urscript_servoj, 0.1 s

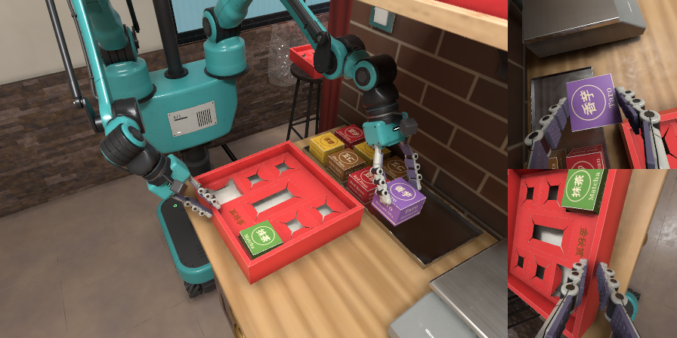R joints 8 44 144 33 85 -10, 606 -117 76, 15 53 -84, 5 -85 -52, 16. L joints 7 51 119 4 57 -7, 827 254 146, 54 0 -84, 1 -100 0, 71. Torso joints 255. Camera 1160 -236 673, -69 30 -66, 44 89 -5
servoj([0.1348, 0.7668, 2.5088, 0.5733, 1.4904, -0.1676]) # right
rq_move(220) # right
servoj([0.1138, 0.8894, 2.0823, 0.0694, 1.0028, -0.1244]) # left
rq_move(98) # left
set_torso([0.255])

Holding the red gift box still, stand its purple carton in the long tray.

servoj([0.1346, 0.7692, 2.5109, 0.5759, 1.4906, -0.1648]) # right
rq_move(226) # right
servoj([0.1635, 1.0127, 1.9871, 0.0995, 0.9982, -0.1820]) # left
rq_move(119) # left
